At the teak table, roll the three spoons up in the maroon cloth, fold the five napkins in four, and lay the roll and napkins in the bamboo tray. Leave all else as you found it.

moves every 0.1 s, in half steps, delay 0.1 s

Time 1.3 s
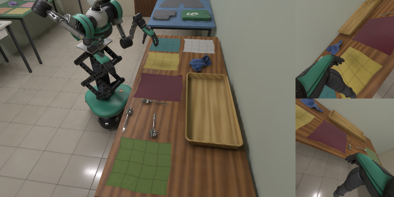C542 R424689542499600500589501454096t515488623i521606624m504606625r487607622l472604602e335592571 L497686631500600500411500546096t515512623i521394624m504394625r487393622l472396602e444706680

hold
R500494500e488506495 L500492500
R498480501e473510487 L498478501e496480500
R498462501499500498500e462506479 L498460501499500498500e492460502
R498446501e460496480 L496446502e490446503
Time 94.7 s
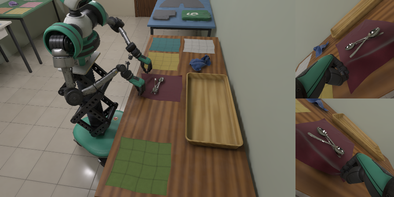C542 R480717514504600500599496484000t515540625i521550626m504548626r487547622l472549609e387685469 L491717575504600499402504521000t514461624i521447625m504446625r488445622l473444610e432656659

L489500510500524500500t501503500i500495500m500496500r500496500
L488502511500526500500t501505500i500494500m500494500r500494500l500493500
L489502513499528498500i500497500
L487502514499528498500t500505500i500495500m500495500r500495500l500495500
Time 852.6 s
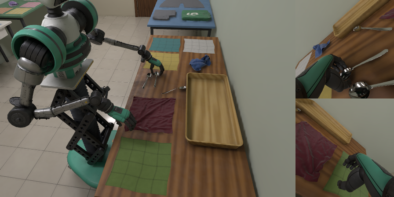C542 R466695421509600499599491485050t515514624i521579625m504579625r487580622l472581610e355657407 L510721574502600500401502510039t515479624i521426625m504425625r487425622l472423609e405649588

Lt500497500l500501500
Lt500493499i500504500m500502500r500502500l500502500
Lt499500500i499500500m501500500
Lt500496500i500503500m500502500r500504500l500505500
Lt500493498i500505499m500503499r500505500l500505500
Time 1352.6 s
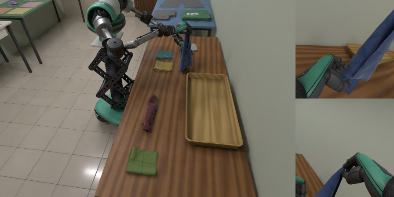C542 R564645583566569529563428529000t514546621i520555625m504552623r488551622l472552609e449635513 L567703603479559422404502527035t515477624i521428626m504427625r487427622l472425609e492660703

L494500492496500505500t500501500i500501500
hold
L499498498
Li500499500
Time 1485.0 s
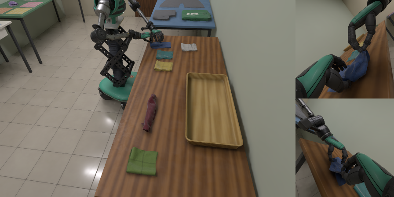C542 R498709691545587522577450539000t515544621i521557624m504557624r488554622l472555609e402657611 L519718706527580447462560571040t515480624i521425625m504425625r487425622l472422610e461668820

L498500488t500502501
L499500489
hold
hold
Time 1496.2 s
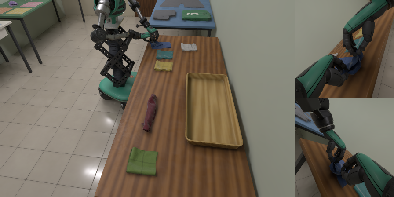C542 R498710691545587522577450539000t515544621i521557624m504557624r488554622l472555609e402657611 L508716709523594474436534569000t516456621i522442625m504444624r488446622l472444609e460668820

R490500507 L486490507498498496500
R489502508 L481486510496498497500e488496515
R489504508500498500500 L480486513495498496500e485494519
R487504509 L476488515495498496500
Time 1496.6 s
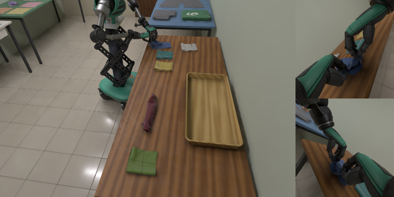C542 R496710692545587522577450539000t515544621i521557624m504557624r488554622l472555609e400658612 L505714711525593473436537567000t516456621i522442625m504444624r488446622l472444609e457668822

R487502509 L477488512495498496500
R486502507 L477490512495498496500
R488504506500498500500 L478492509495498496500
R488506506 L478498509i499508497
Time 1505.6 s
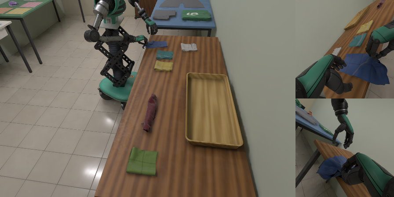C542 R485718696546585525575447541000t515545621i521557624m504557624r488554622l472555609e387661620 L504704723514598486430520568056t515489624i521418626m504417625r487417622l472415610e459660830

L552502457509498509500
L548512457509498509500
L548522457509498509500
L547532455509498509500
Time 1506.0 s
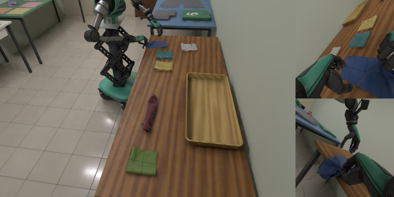C542 R485718696546585525575447541000t515545621i521557624m504557624r488554622l472555609e387661620 L515705715507599493428510568060t515490624i521416626m504415625r487416622l472413610e469664817

L543538457509498509500
L537540463508498507500
L529534474505498504500
L520530483502498504500
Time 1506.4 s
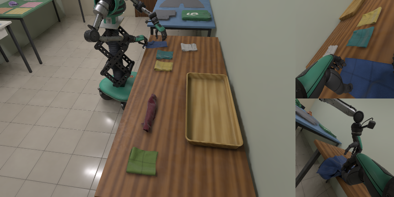C542 R485718696546585525575447541000t515545621i521557624m504557624r488554622l472555609e387661620 L524712707500600500427501568060t515490624i521416626m504415625r487416622l472413610e476667804

L509522491
L503518496500500500500
L500516500
L500514500
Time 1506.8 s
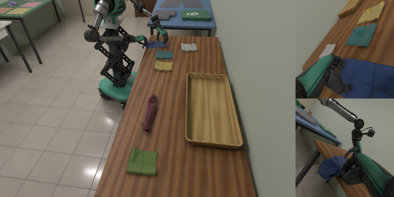C542 R485718696546585525575447541000t515545621i521557624m504557624r488554622l472555609e387661620 L526717704499600501426499567060t515490624i521416626m504415625r487416622l472413610e476668800

L498514501
L499512503
L500510500
L500508500
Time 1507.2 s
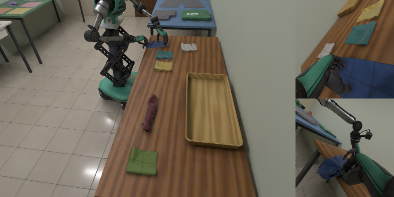C542 R485718696546585525575447541000t515545621i521557624m504557624r488554622l472555609e387661620 L526720704499600501426499568060t515490624i521416626m504415625r487416622l472413610e476669799

L500506500
L500504500
hold
hold
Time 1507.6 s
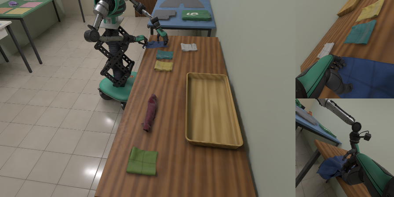C542 R485718696546585525575447541000t515545621i521557624m504557624r488554622l472555609e387661620 L526722704499600500426499568060t515490624i521416626m504416625r487416622l472413610e475669799

Rt502505498i500494498m500498500
Rt501505499i500495499 L500502500500500500500m501500500
Rt501501500i500497499m500500501r500502500l500502500 L498502501499500498500i500500499
Rt500494502i500502500m500503500r500506500l500506500 Le501496506
Rt500485503i500508501m500508501r500511500l500509500 L498502501499500498500
Rt500489503i500505501m500503501r500506500l500506500 L501502502499500498500
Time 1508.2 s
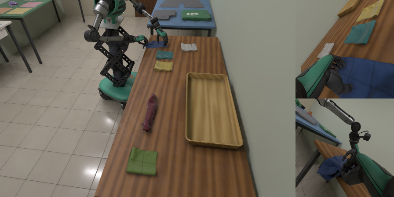C542 R485718696546585525575447541001t515542622i521557624m504558625r488557621l472559609e387661620 L526722704500600500426500568060t515491624i521416625m504415625r487416622l472413610e475669800

Rt500488502i500508501m500507501r500508500l500508500 L500502500
Rt500492500i500507500m500506500r500507500l500508500
Ri500506500r500506500 Lm499500500
hold
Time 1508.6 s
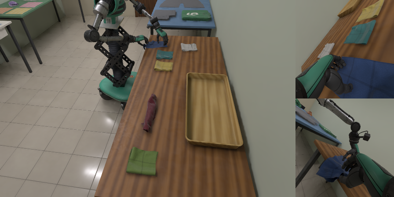C542 R485718696546585525575447541024t515527625i521567625m504566625r488567622l472569609e387661620 L526722704501600499426501568060t515491624i521416625m505416625r487416622l472413610e475669800

Li500500501
Rt500498500i500502500m500502500r500502500l500502500
Rt500496500i500503500m500504500r500504500l500503500
Ri500503500l500503500 Lt500500501m500500501
Rr500502500
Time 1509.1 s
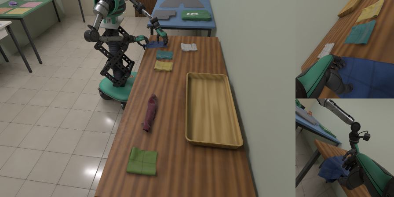C542 R485718696546585525575447541032t515523624i521570626m504571625r488571622l472573609e387661620 L526722704501600499426501568060t515491624i521416626m504416625r487416622l472413610e475669800

Ri500501500r500501500l500501500
R498500496i500501500
R495498491t500499500i500501500m500501500r500501500l500501500 Lt500501500m500501500r500501500l500501500
R493496486 Lt500496500i500502500m500502500r500505500l500506500
R490496481498500501500t500498500i500501500m500501500r500501500l500502500 Lt500491499i500505499m500503499
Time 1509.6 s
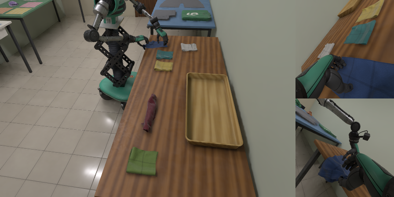C542 R485718695546585525575447541035t515522624i521572626m504572625r488573622l472574609e386661620 L526722704501600499426501568060t515491625i521416626m504416626r487416622l472414610e475669800

R489496474t500499500 Lt501488499i500506500m500504499r500504500
R487496471t500499500i500501500m500501500r500501500 Li500506500m500505500r500504500l500503500
R486494469499500503500 Lt500494499i500504500m500505500r500506500l500505500
R485494472t500499500i500501500m500501500r500501500 Li500504500m500505500r500507500l500506500
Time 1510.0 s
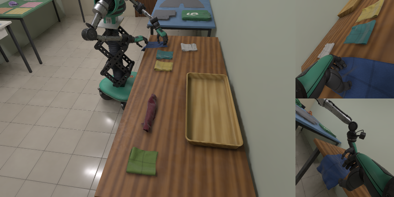C542 R482717691546585525575448541037t515521624i521573626m504573625r488574622l472576609e382657619 L526722704501600499426501568046t515482624i521421626m504420625r487421622l472420610e475669800

R489492474499500503500 Lt500499500m500505500r500507500l500506500
R490494476497502504500 Lt500501500
R492490480497500504500 Li500502500r500503500l500503500
R492488484497500504500 Lm500502500r500502500l500503500
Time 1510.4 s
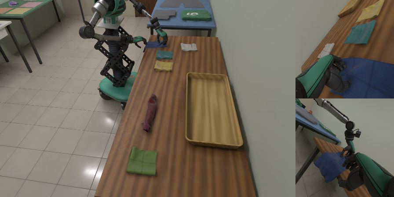C542 R480716685544586524576450541039t515520624i521574626m504574625r487575622l472576609e379652617 L526722704501600499426501568040t515480624i521424625m504426625r487429622l472427610e475669800

R493486486497498504500
R493484486497498506500
R495480487497496506500 Lr500501500
R494482489497496506500 Li500501500
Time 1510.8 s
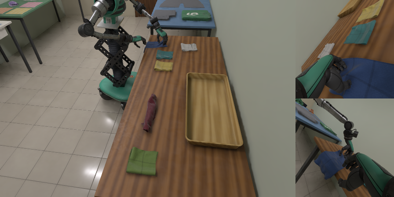C542 R478713682541588523577453543039t514520624i521574626m504574625r487575622l472576609e381646612 L526722704501600499426501568039t515480624i521425625m504427625r487431622l472430610e475669800

R496486493e524470476 Lt500500501
R498492496499498503500e518480484 Lr500501500
Li500501500m500501500l500501500
Li500502500r500501500
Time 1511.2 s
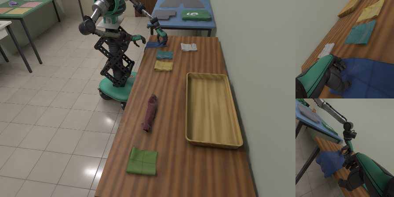C542 R477710681538590523577456545039t514520624i521574626m504574625r487575622l472576609e386639607 L526722704501600499426501568039t515480624i521426625m504427625r487432622l472430610e475669800

Lm500502500r500501500l500502500
Lt500499500r500501500
Li500501500r500501500
R500498500 Li500501500m500501500r500501500
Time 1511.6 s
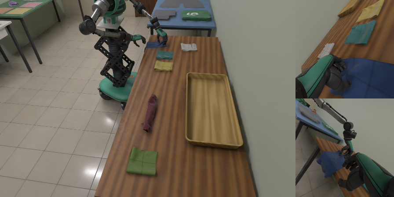C542 R477710681538590523577456546039t514520624i521574626m504574625r487575622l472576609e387639606 L526722704501600499426501568036t515479624i521427625m504429625r487433622l472431610e475669800

Lr500501500l501501500
Li500501500r500501500
Li500501500m500501500
Lr500501500
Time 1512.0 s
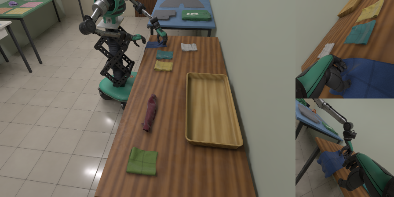C542 R477710681538590523577456546039t514520624i521574626m504574625r487575622l472576609e387639606 L526722704501600499426501568036t515479624i521428625m504430625r487434622l473432610e475669800

Lt500499500i500501500
hold
Ll500501500
Li500501500
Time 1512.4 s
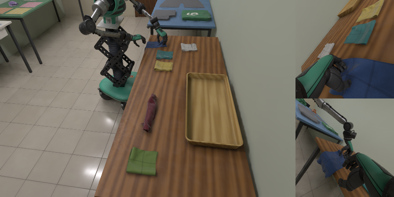C542 R477710681538590523577456546039t514520624i521574626m504574625r487575622l472576609e387639606 L526722704501600499426501568035t515479624i521429625m504430625r487435622l473433610e475669800

hold
Lt500498500m500501500
hold
hold
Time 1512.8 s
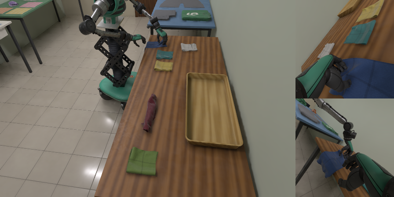C542 R477710681538590523577456546039t514520624i521574626m504574625r487575622l472576609e387639606 L526722704501600499426501568034t515479624i521429625m504431625r487435622l473433610e475669800

Lt500499500i500499500m500499500r500498500l500498500
L502502499m500498500r500495500l500495500
L504502498t500505500i500494500m500492500r500489500l500488500
L505502497t500501500i500498500m500497500r500494500l500493500
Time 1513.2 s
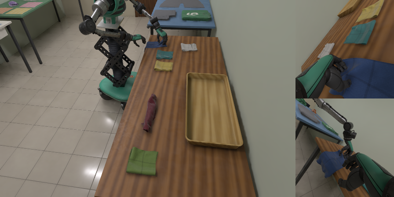C542 R477710681538590523577456546039t514520624i521574626m504574625r487575622l472576609e387639606 L526722704501600499426501568034t515479625i521429625m504430625r487433622l473432610e475669800

L507502496t500506500i500493500m500493500r500491500l500491499
L507502496500502500500t500503500i500497500m500499500r500498500l500498499
L509502495t499508500i500491500m500493500r500493500l500493500
L510502497t499504500i500496500m500499500r500499500l500499500
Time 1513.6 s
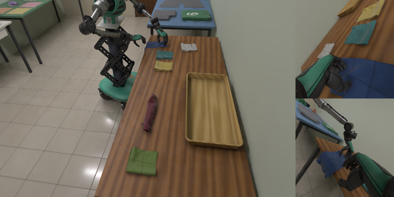C542 R477710681538590523577456546039t514520624i521574626m504574625r487575622l472576609e387639606 L527722703501600500427501568045t516483624i521423625m504424625r487423622l473421609e476668799

L508502498t499509499i500491499m500492500r500493500l500494500
L507502496500502500500t499505499i501495499m500496500r500498500l500499500
Lt499510499i501490499m500489500r500493500l500496500
L504500498i500496500m500490500l501498500
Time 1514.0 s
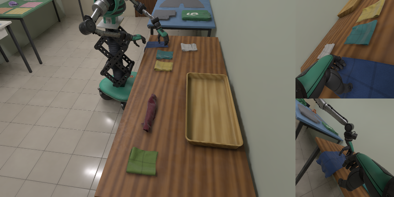C542 R477710681538590523577456546039t514520624i521574626m504574625r487575622l472576609e387639606 L528722703501600500427501568059t515490624i521415625m504419625r487418622l473416609e477668798

Lt500503501i500500501
L502500499t501498501m500494501l500499500
Lt501495501i500504501m500500501r500503500l499501500
Lt501489500i499506500m500504500r500505500l499503500
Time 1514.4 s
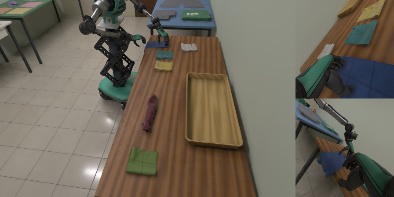C542 R477710681538590523577456546039t514520624i521574626m504574625r487575622l472576609e387639606 L529722703501600500427501569070t515496624i521412625m504410625r487414622l473414609e477668798

Lt501484500i499508500m500507500
Lt501484499i500509500m500507500
Lt500489499m500507500r500505500l500504500
Lt500495499i500506499m500507499r500507500l500507500
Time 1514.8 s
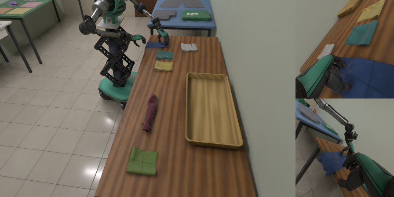C542 R477710681538590523577456546039t514520624i521574626m504574625r487575622l472576609e387639606 L529722703501600500427501569050t516482624i521420626m504416625r487418622l472417609e477668798

Lm500507500r500509500l500508500
R500500500 Li500504500m500505500r500507500l500507500
Lt500501500r500505500
Lm500502500r500503500l500503500
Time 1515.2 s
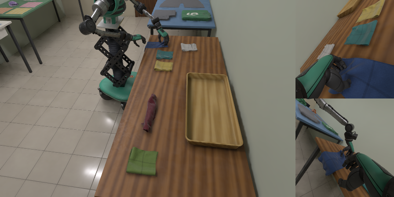C542 R477710681538590523577456546039t514520624i521574626m504574625r487575622l472576609e387639606 L529722702501600499427501569038t516477623i521426625m504424625r487427622l472425609e477668798

Lm500502500r500503500l500503500
Lt500501501
L500502500499500498500
Li500501500
L500504500496500497500i500502500m500501500r500501500l500501500
